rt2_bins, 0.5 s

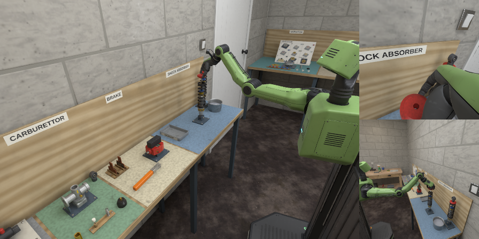R 712 -445 353, 35 21 -91, 52 -85 0, 35, tips 16 11 124, 16 78 125, 6 45 63, -10 43 56. Base. Camera 304 873 768, 36 -80 -48, -92 -39 -3

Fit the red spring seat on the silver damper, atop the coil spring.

0 126 128 110 128 128 122 202 128 128 128 128 128 128 128 128 128 128 128 128 128 128 128
